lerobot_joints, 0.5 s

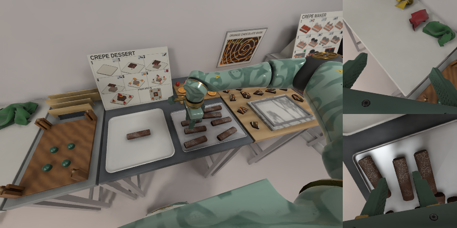R joints 93 43 -105 111 -124 89 -43, 426 -187 95, 0 1 -100, 100 -8 0, 41. L joints 118 129 -74 126 101 -100 -119, 240 641 372, 58 50 -65, 65 -76 -1, 102. Torso joints 377. Base. Head -15 50. Camera 127 -20 549, 62 -17 -77, -26 -97 0
{"right_j1.pos": 93.1, "right_j2.pos": 43.4, "right_j3.pos": -105.0, "right_j4.pos": 110.9, "right_j5.pos": -123.6, "right_j6.pos": 89.2, "right_j7.pos": -43.0, "right_grip.pos": 37, "left_j1.pos": 117.9, "left_j2.pos": 129.2, "left_j3.pos": -74.2, "left_j4.pos": 126.5, "left_j5.pos": 101.1, "left_j6.pos": -100.5, "left_j7.pos": -118.8, "left_grip.pos": 93, "t1.pos": 376.6, "forward.pos": 0.0, "left.pos": 0.0, "turn_left.pos": 0.0, "pan.pos": -15.0, "tilt.pos": 50.0}

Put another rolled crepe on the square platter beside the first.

{"right_j1.pos": 93.7, "right_j2.pos": 45.2, "right_j3.pos": -105.6, "right_j4.pos": 111.6, "right_j5.pos": -123.5, "right_j6.pos": 89.5, "right_j7.pos": -44.2, "right_grip.pos": 37, "left_j1.pos": 117.8, "left_j2.pos": 129.2, "left_j3.pos": -74.1, "left_j4.pos": 126.6, "left_j5.pos": 101.2, "left_j6.pos": -100.6, "left_j7.pos": -118.6, "left_grip.pos": 93, "t1.pos": 376.6, "forward.pos": 0.2, "left.pos": 0.0, "turn_left.pos": 0.0, "pan.pos": -15.0, "tilt.pos": 50.0}
